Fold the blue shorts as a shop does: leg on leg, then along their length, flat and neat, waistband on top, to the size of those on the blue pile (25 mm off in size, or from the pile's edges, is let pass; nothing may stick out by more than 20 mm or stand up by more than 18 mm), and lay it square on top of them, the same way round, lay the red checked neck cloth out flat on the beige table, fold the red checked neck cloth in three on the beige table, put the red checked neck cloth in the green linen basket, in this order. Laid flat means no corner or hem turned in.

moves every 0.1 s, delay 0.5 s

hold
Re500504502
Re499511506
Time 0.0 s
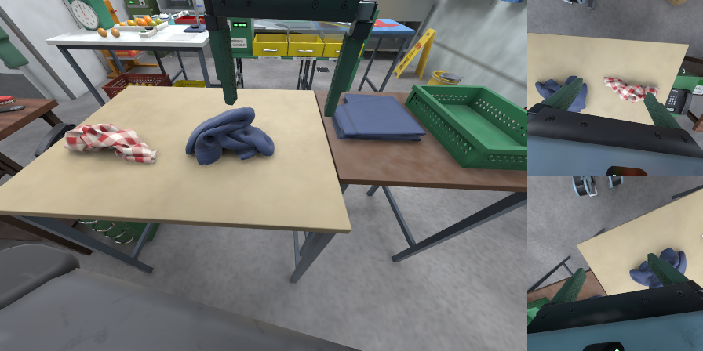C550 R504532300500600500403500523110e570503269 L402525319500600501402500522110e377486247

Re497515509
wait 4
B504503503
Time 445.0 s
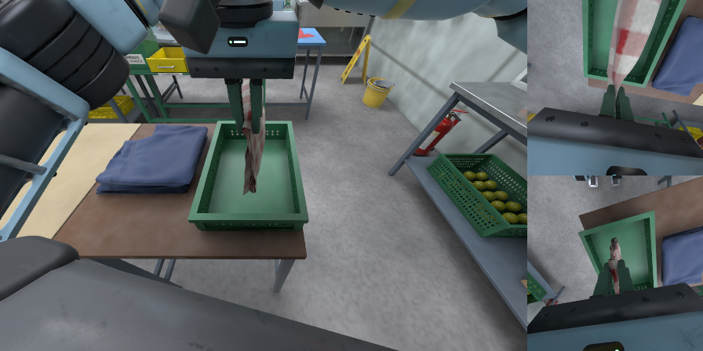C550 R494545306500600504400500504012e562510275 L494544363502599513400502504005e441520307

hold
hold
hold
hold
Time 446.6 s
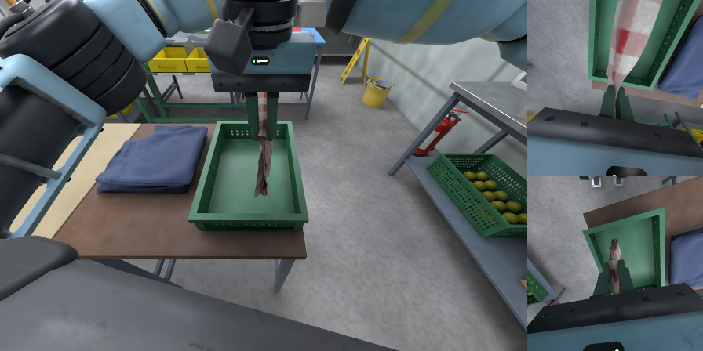C550 R501551307501600502400501504012e568514276 L501549364504599514400503504005e446523308

R515511501 L514511500500500498500
R515511500500500499500 L515511500500500498500
R514512500 L515511500500500497500
R513513500 L514513500500500497500
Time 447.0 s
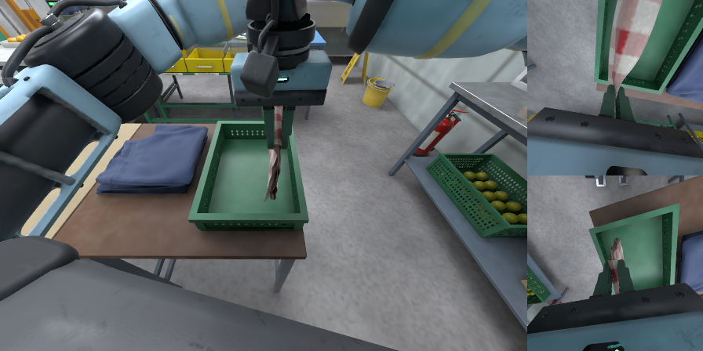C550 R507556307504600500400504504012e573513275 L507555364506599514400505504005e450526308

R514513500500500499500 L513513500
R513513500 L513514500501500498500
R512514500500500499500 L512514500501500497500
R509515500 L509515500500501497500
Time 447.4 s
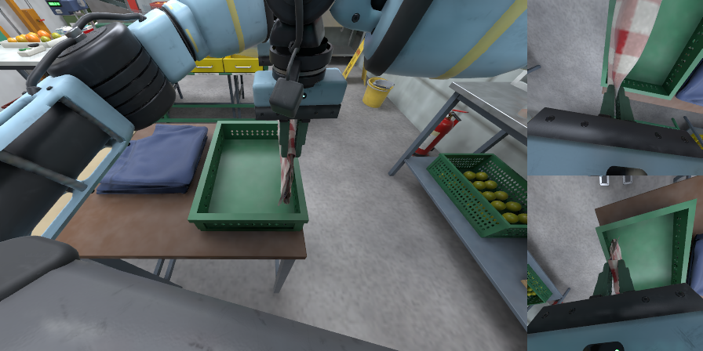C550 R513561307505600500400505504012e579516275 L513560364509599514400508504005e454528307

R500514500500500499500 L500514500499501499500
R492513500 L492514500498500501500
R486511500 L485511500498500502500
R483508500500500501500 L483508500498501502500
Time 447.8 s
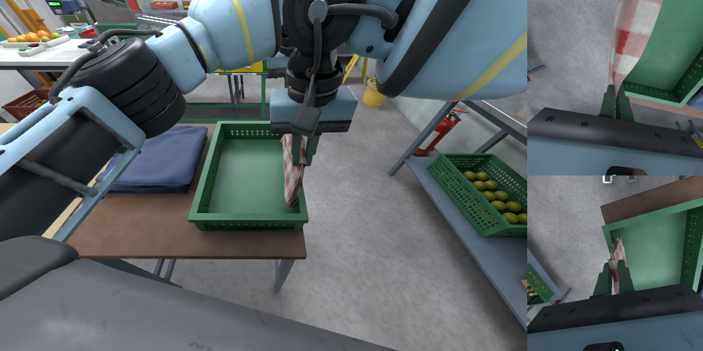C550 R519567307506600500400506504012e584519274 L519566364512598514401512504005e456532307

R482507500500500502500 L483508500e484501505
R483508500 L484508500498500501500e484501503
R484510500500500501500 L484509500498500502500e487505502
R485510500500500501500 L485510500
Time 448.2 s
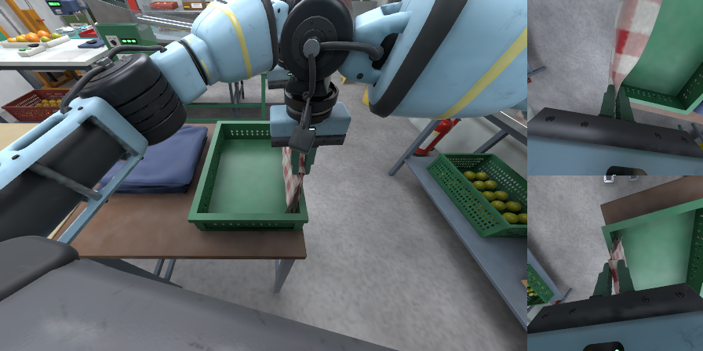C550 R517572307507600500400507504012e583522275 L516571364512599512401511504005e454536309

R486512500500500502500 L485512500499500502500
R487513500 L486513500499500502500
R492508500 L492507500
hold
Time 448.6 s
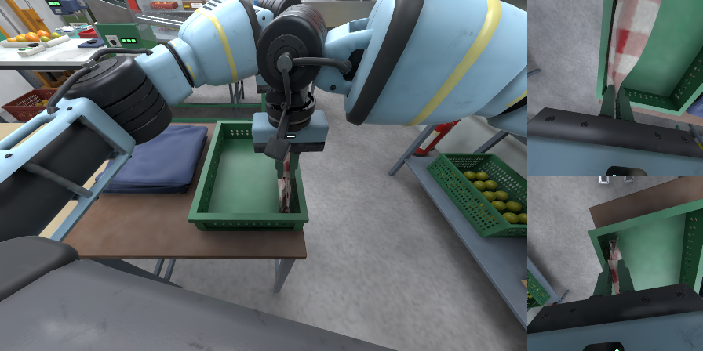C550 R509576308505600500400505504012e577524278 L509575364510599510401509504005e447537310

hold
L500500500
hold
hold
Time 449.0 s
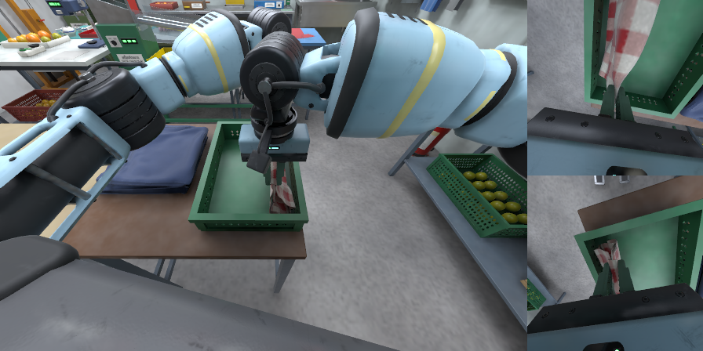C550 R504581308504600500400504504012e574526279 L504580364508599509400507504005e443540311

R499499500
L499500500
hold
hold
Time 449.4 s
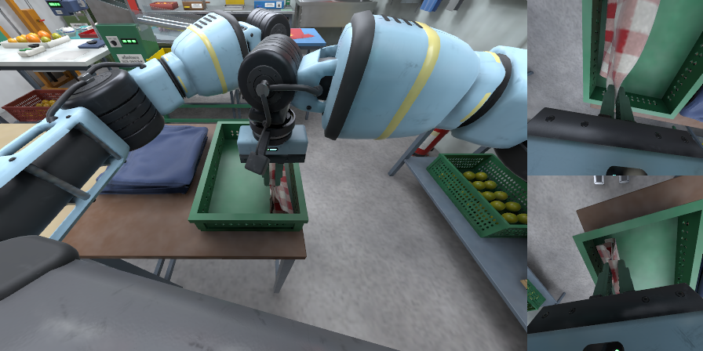C550 R504581308503600500400503504012e574526279 L504580364508599509400507504005e442540311

hold
hold
hold
hold
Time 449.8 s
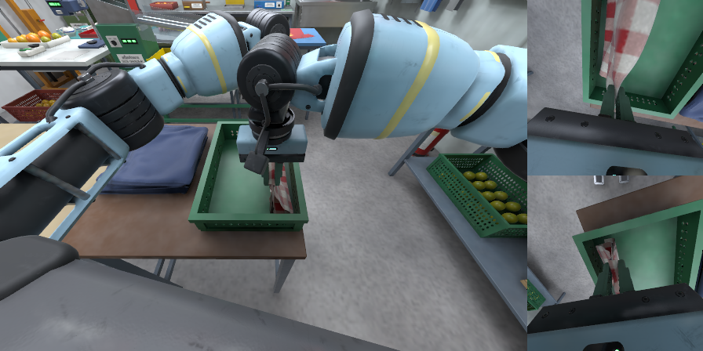C550 R504581308504600500400504504012e573526279 L504580364508599509400507504005e442541311

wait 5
Re500509502
Re500514503
R499502500e499518504 L499501500
R493505500 L494505500500500501500
R488509500 L488509500499500501500
R485512500 L486512500
R485512500500500501500 L486512501499500501500
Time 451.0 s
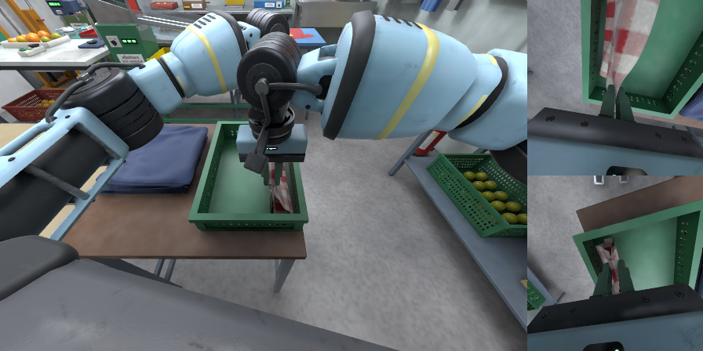C550 R504580307504600500400504504012e574529280 L504579364508599509400507504005e442540311

R486512500 L487512500499501501500
R486512500 L486512500498501501500
R485512500500500501500 L486512500
R486512500 L487511500499500501500
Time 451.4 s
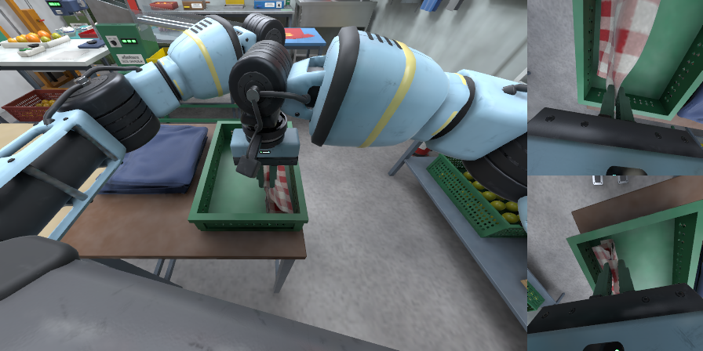C550 R500584308504600500400504504012e570533281 L500583364507599508400506504005e439543311

R487512500500500501500 L487512500499500501500
R487512500 L487513500e487503499
R486513500 L487513500499500500500
R486513500501500501500 L487511500499500500500
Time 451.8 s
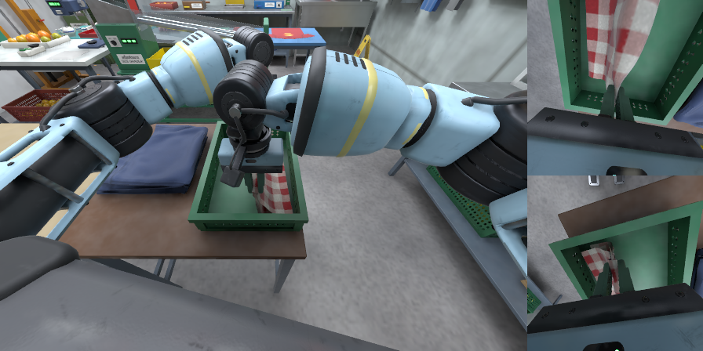C550 R494589308502600500400503504012e565536282 L494588364505600506400505505005e434546312

R487513500 L487512500498500500500
R487513500500500501500 L488513500
R487513500 L488514500499500500500
R487513500 L488514500
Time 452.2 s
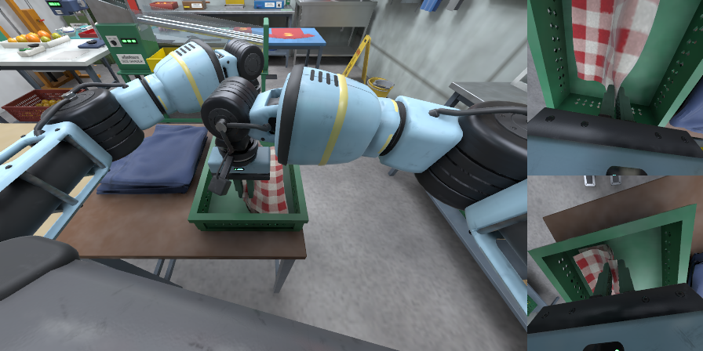C550 R488594308502600500400502504012e559539283 L488593364505600505400504504005e429547311

R488513500500500501500e489513500 L487513500499500500500
R488514500e490514499 L488514500498501500500
R489514500 L489514501
R489514500 L489514501499500500500
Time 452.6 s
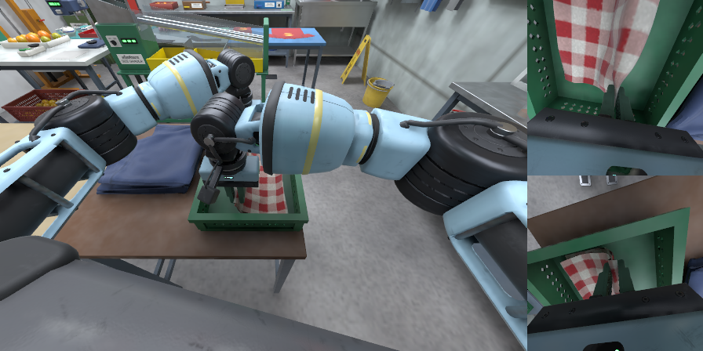C550 R482600308501600500400501504012e554543283 L483599364505600503400505504005e424551311

R489515500 L489516500
R490514500 L491513500
R494508500 L494508500
hold
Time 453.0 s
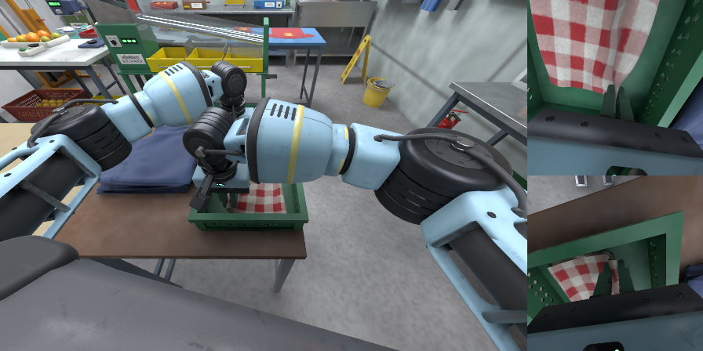C550 R477606308500600500400500504012e550548283 L478605365505600501400505505005e421554310

hold
hold
hold
hold
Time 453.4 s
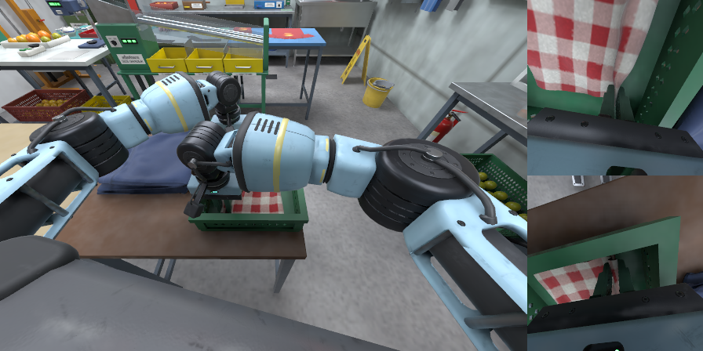C550 R473611308500600500400500504012e545551282 L474610365505600500400505504005e418557309

R501500500500500500514 L501499500499500500519
R501498501 L501498500
L501498500
hold
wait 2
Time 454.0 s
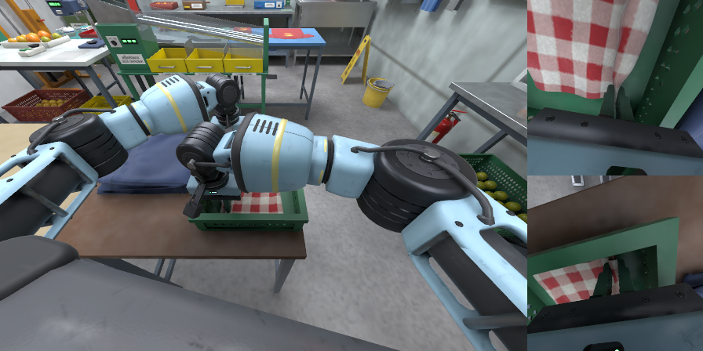C550 R473611308500600500400500504013e545550282 L474610365505600500400505504005e418557309

hold
R499487500e501499500 L498487500
R499473499e501500500 L497474500500500501500
R500467499e500501500 L498468499501500502500
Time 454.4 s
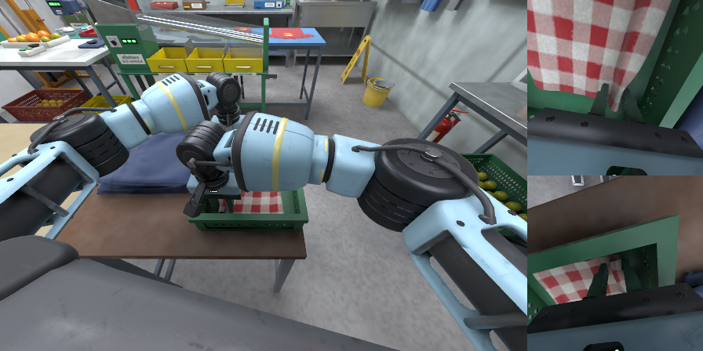C550 R473611308500600500400500504026e546550282 L474610365505600500400505504024e419556309

R501469500e500502499 L501468499501500502500
R504470500e503493500 L502469499500500503500
R507470500e507480501 L503469499
R509472500e510475501 L502473498500500502500
R510474499e511475500 L500476498501500501500
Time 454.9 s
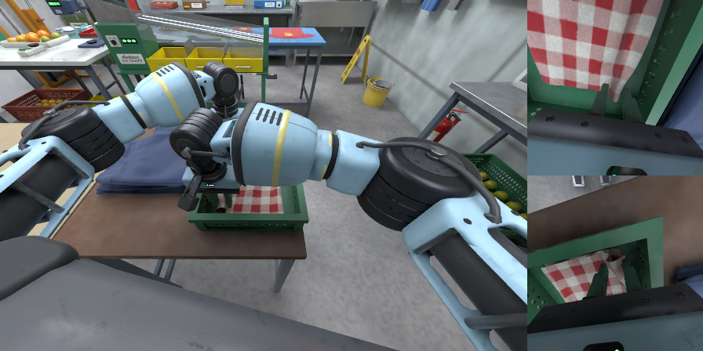C550 R473601308500600500400500504026e546550282 L474601364504600500400504504024e418552310

R512476498e512477500 L500479498501500501500
R516476499e517480499 L500478498502500500500
R519478498 L499481497
R520478497 L498479498502500500500
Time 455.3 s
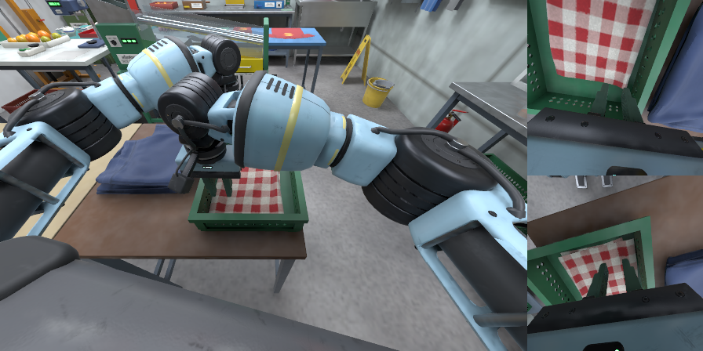C550 R476588308500600500400500504026e548543283 L474588364501600500400500504024e420545310

R523482496e522488499 L497486497
R526480496e524485497 L497484497502500500500
R529481496e529484495 L496485496
R530483495e531479492 L495487495502500500500
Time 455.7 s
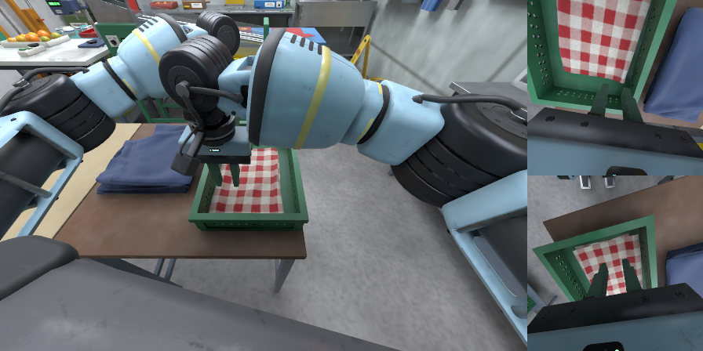C550 R482579308500600500400500504026e554536283 L474579363500600503400500504024e420541310

R533485495e532481491 L494490495
R532487495 L493493496501500500500
R521492497 L496495498
hold
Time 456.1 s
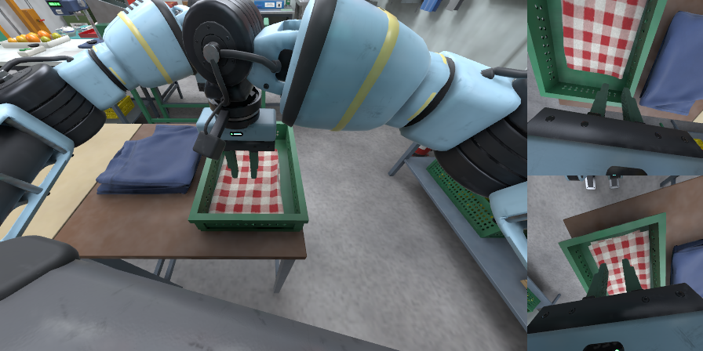C550 R493570305500600500400500504026e565529281 L473572361500600505400500504024e418538310

R500500500
L499501500
R501500499500500500540 L500502500500500500482
R507499496500500500540 L500511504500500501500
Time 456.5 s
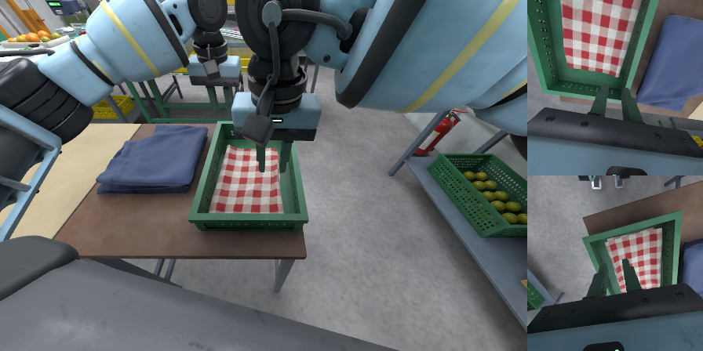C550 R505565303500600500400500504026e576524278 L471568360500600507400500504024e415537309

R514498493500500500537 L500521507499500502500
R518498492 L501527508499500503500
R519499491 L501527508499500502500e507507503
R519499490 L500526508499500502500
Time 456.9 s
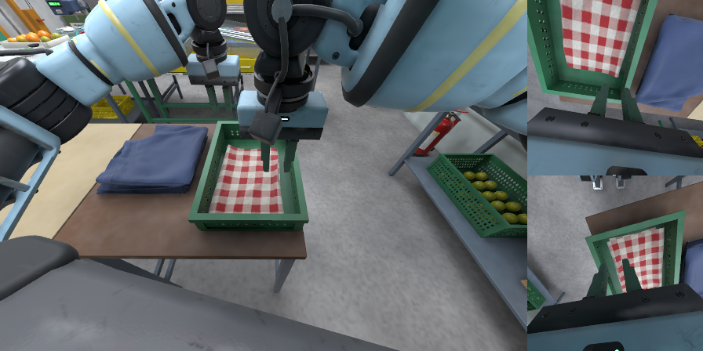C550 R505565303500600500400500504033e577524278 L471569360500600507400500504022e415537309

R519499490 L499526507499500502500
R519499490e519493490 L500527506499500502500
R520500490e519486487 L500528505499500502500
R521499490e522490486 L499526505
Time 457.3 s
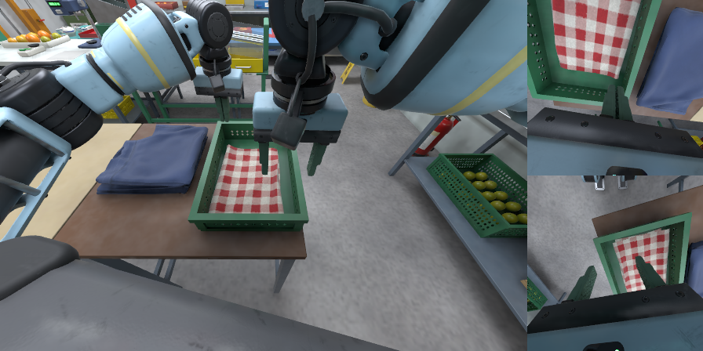C550 R512564300500600500400499504070e584524276 L471579363497600505400496504002e417540310

R522499489 L498527504
R522500489 L498527503
R522500490 L497528503
R521500490 L497527502
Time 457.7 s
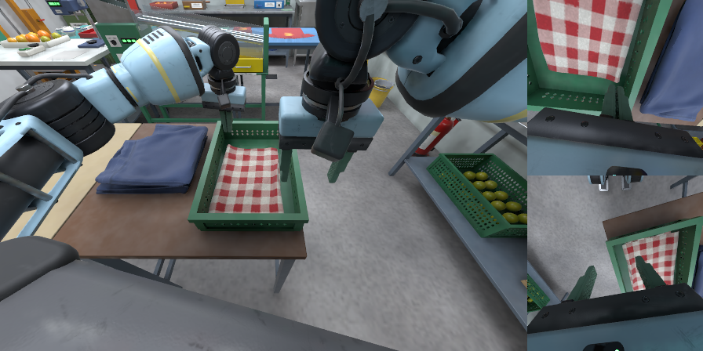C550 R520563295500600500400500504070e592522271 L471590366494600504400494504002e420545310

R519500490 L498525501
R512500494 L499516501
R504500498
R500500500500500499500 L500501500
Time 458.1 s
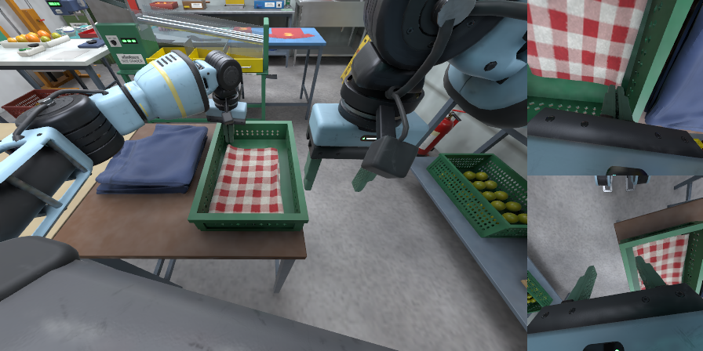C550 R530563291499600500400499504070e601522266 L470602367493600504400493504002e420551310

hold
hold
hold
L500501500
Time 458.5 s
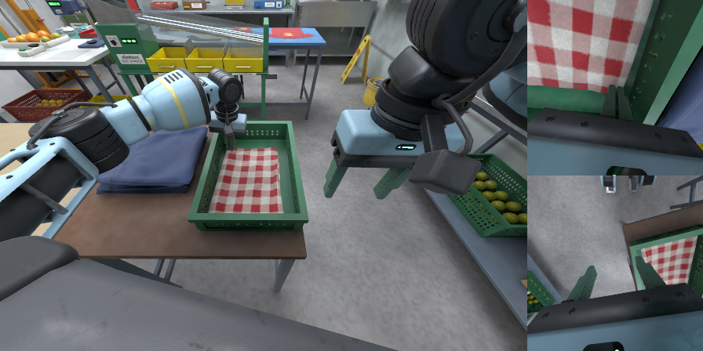C550 R535563288499600500400499504070e606523263 L469609368493600504400493504002e420554310

L500503500
L499504500
L499505500
L500504500
L500503500
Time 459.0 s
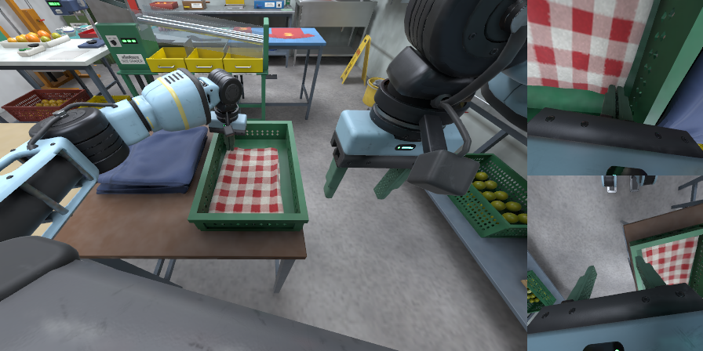C550 R535563288500600500400500504070e606523263 L469609368493600504400493504002e420554310

L500503500
L500505500
hold
L500505500
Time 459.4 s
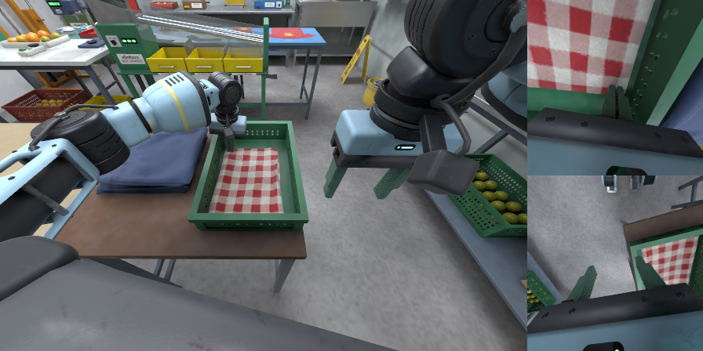C550 R535563288500600500400500504070e606523263 L469611368493600504400493504002e420555310

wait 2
L500492500
L501479500
R500500500 L502471500
L502470499
L502471498
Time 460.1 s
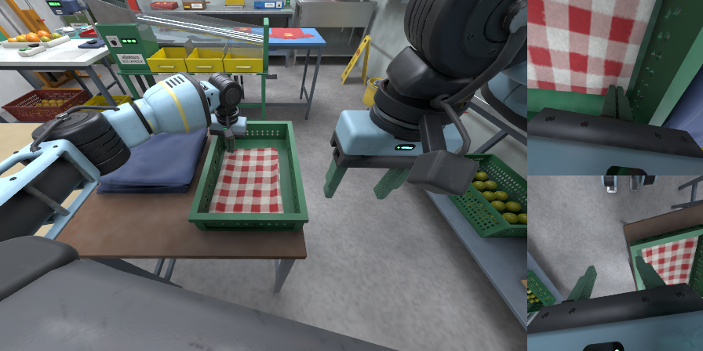C550 R535563288500600500400500504070e606523264 L469611368493600504400493504002e420556310

L502472498
L503472497
L503475496e502485501
L502484497
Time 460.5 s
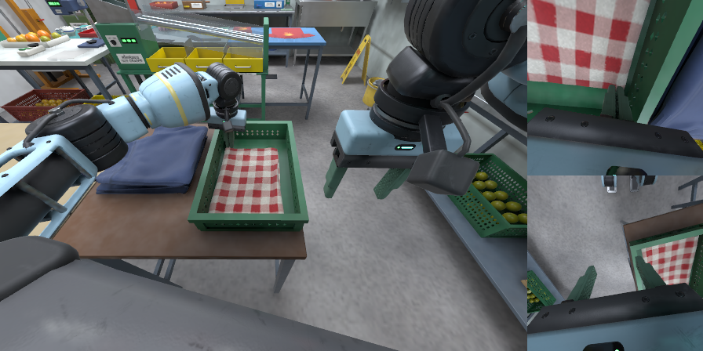C550 R535563288500600500400500504070e606523263 L469602367493600504400493504002e420551310

L500495499
hold
L500500500
hold
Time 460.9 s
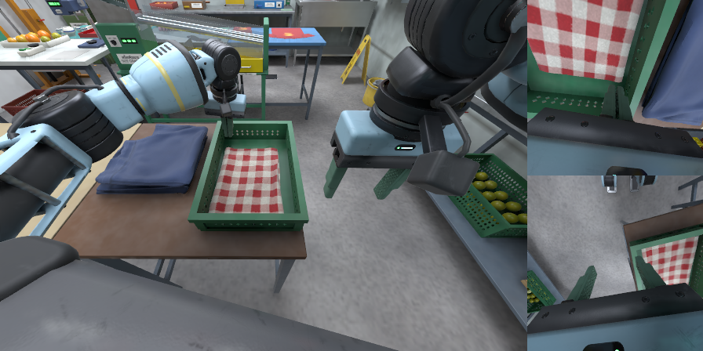C550 R535563288500600500400500504070e606523263 L470590366493600504400493504002e420545310

hold
hold
L501500500
hold
hold
